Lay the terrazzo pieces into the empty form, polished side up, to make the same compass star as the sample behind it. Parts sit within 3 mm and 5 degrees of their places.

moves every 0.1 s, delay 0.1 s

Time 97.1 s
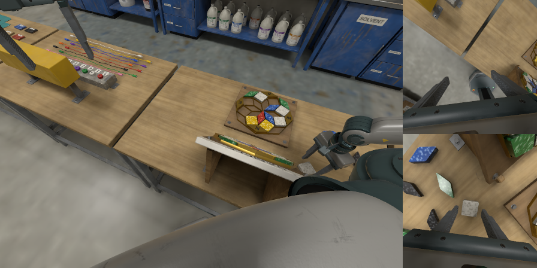C557 R615675320499600500476500597070e659548278 L411571352500600500594500533128e363515282 E480557

R500512499
R500516499
R500516499
R500512499
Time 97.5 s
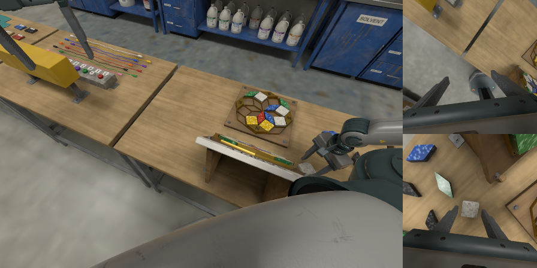C557 R615678320499600500476500597070e658549280 L411571352500600500594500533128e363515282 E480557

R499508499
hold
hold
hold
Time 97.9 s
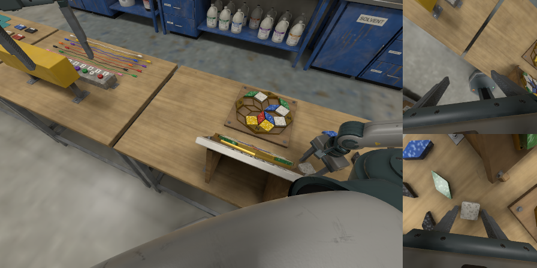C557 R615682320499600500476500597070e658550283 L411571352500600500594500533128e363515282 E480557

R500499499501500500460
R500499499501500500460
R500499498500500500460
R500499498500500500490
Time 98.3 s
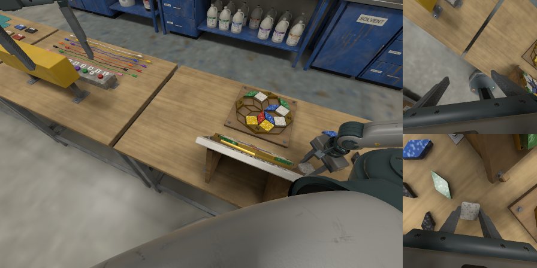C557 R615682320499600500476500597053e658550283 L411571352500600500594500533128e363515282 E480557

R500498499500500500490
R500491499500500500490
R499482500
R498473506500501500500
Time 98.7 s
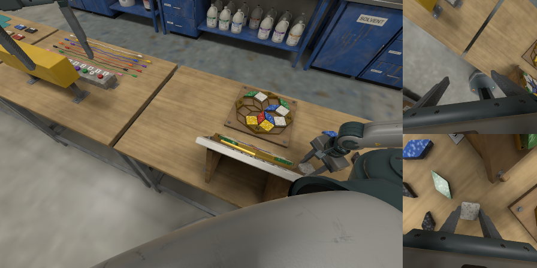C557 R615682320499600500476500597053e658550282 L411571352500600500594500533128e363515282 E480557

R496467514500503500500
R495469528500504500500
R492473541500505500500
R490481556500505500500
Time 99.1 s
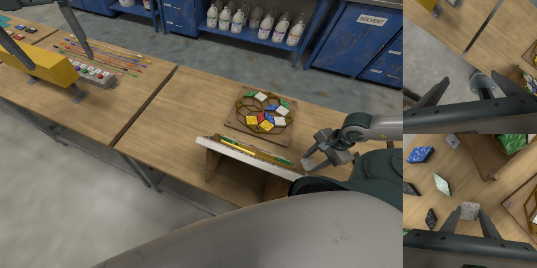C557 R615673324499600500478500598053e659548279 L411571352500600500594500533128e363515282 E480557

R489487566500505499500
R488492572501506499500
R487495574501506499500
R487497574501506500500
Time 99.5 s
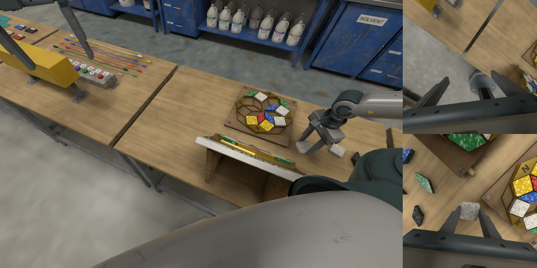C557 R613669340499600499483501599053e656552289 L411571352500600500594500533128e363515282 E480557

R487498574501505500500
R487498575501505500500e472515554
R487498575501505500500
R487497575501506499500
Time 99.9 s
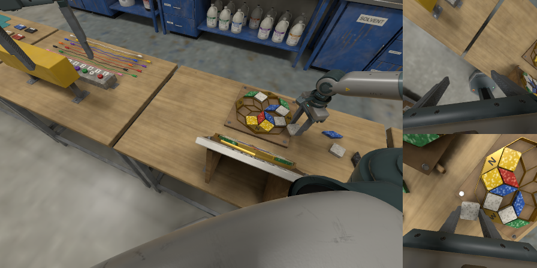C557 R609668363499600499489501599053e649558305 L411571351500600500594500533128e363515281 E480557

R487497575501506499500
R487497575501506499500
R487498574501505500500
R488500568501505500500
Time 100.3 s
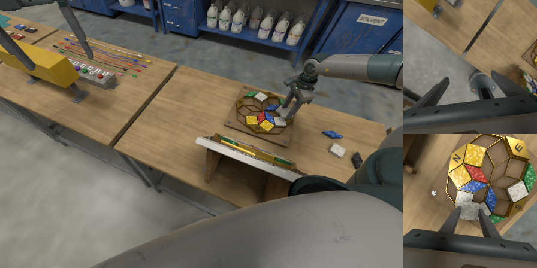C557 R605668390500600499496501600053e638562321 L411571351500600500594500533128e363515281 E480557

R490503560501505500500
R492506547501505499500
R494508534501505499500
R496507519
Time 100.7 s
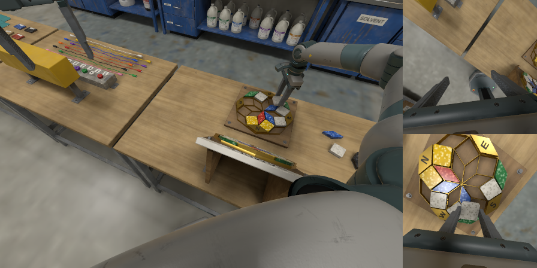C557 R602669411499600499502501600053e624567335 L411571351500600500594500533128e363515281 E480557

hold
hold
hold
R500498499
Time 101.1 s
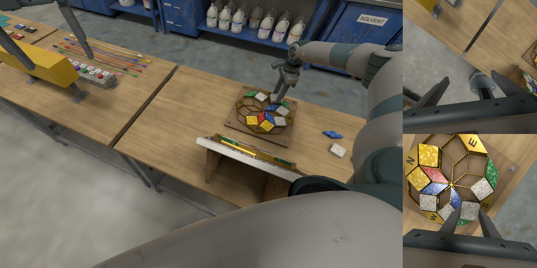C557 R601671416500600500505500600053e619569339 L411571351500600500594500533128e363515281 E480557

hold
hold
R499503499
R499507498
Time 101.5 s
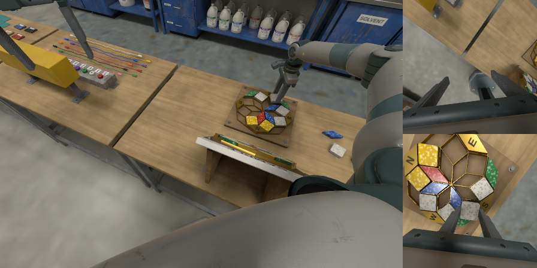C557 R602671416500600500505500600053e618570339 L411571351500600500594500533128e363515281 E480557

R499510498
R499510498
R499508499
R499505499501500500510
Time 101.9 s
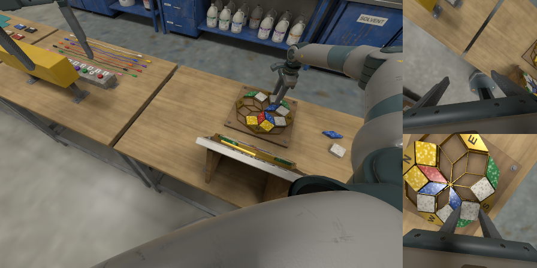C557 R601674416500600500505500600053e617571340 L411571351500600500594500533128e363515281 E480557

R500502499501500500507
hold
R500499498
R499497498
